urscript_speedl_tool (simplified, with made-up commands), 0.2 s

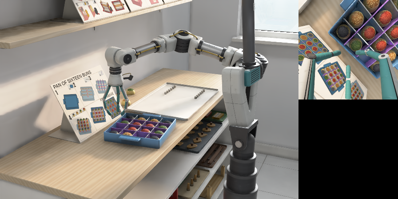R -166 737 1944, 0 100 0, -8 0 -100, 53, tips 0 -33 200, 28 16 199, -29 17 200. Base. Camera 821, 0 33 95, 100 0 0

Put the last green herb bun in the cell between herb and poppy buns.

speedl(in_tool([0.001, -0.203, 0.001, 0.00, 0.00, 0.00]), a=5)
rq_move(178)
set_thumb([0.000, 0.000, 0.000])
set_index([0.000, 0.000, 0.000])
set_middle([0.000, 0.000, 0.000])
set_base([0.000, 0.000, 0.00])
